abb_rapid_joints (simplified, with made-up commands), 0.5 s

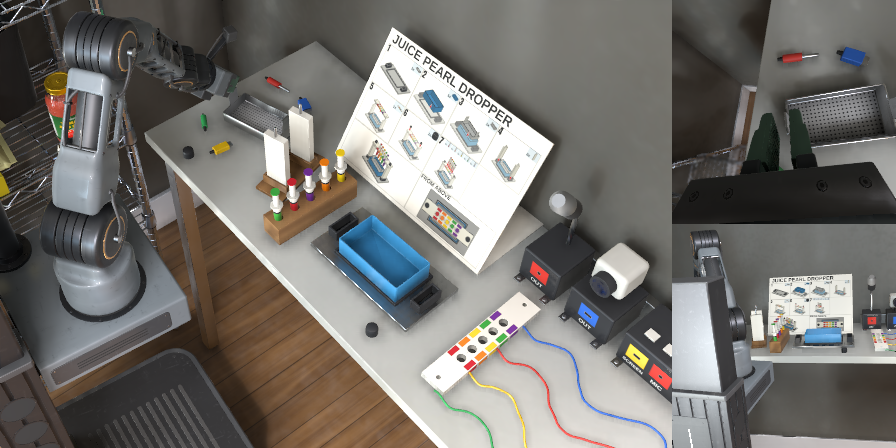R joints -40 29 114 67 -14 127, 499 315 99, 65 26 -72, 37 -93 0, 15. Torso joints 517. Base. Camera -121 -1059 1471, 34 52 -78, 84 -55 0
MoveAbsJ [-40.0,28.5,114.1,67.4,-13.8,126.6], v10, fine, tool0;
g_MoveTo 14.6;
Set_torso [516.7];
Set_base [0.0,0.0,0.0];

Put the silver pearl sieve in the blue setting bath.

MoveAbsJ [-39.1,34.8,110.2,56.3,-13.9,137.1], v100, fine, tool0;
g_MoveTo 31.1;
